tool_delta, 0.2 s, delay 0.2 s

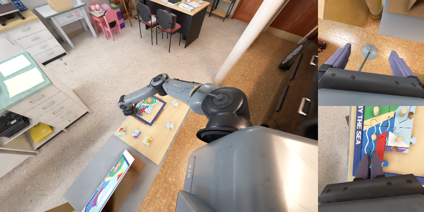R -182 861 416, 12 90 41, 96 0 -28, 10. L -204 690 -444, -26 96 -5, 52 18 84, 94. Base. Head -73 61. Camera 902, 0 88 48, 100 0 0

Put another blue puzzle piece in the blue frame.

R499500502500500500511 L500500500 B500500500
